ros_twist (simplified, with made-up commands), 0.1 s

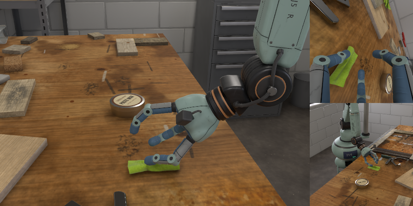R 473 120 59, 70 42 -58, 69 -59 41, 58, tips 0 -37 147, 32 19 147, -32 18 147. Camera 148 537 401, 54 -73 -43, -80 -60 1

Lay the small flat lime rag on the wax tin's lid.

twist: {linear: {x: -0.003, y: -0.002, z: -0.074}, angular: {x: -0.01, y: 0.00, z: 0.52}}
gripper: {position: 0.058}
thumb: {thumb_x: 0.000, thumb_y: 0.000, thumb_z: 0.000}
index: {index_x: 0.000, index_y: 0.000, index_z: 0.000}
middle: {middle_x: 0.000, middle_y: 0.000, middle_z: 0.000}
